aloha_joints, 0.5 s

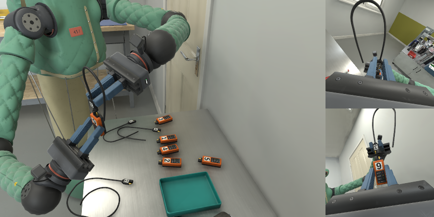R joints 20 40 6 89 -16 67 -67, 772 -517 259, 23 72 65, 97 -16 -18, 29. L joints 90 -8 -79 60 135 -44 137, 790 -513 346, -21 -92 -33, -97 16 18, 17. Torso joints 646. Camera 1176 -825 629, -46 70 -55, 83 55 0
[1.566, -0.144, -1.387, 1.046, 2.357, -0.775, 2.384, 0.15, 0.349, 0.700, 0.097, 1.546, -0.282, 1.170, -1.167, 0.26, 0.646]

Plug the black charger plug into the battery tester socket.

[1.547, -0.133, -1.376, 1.067, 2.355, -0.748, 2.373, 0.00, 0.350, 0.700, 0.097, 1.546, -0.282, 1.169, -1.167, 0.00, 0.646]
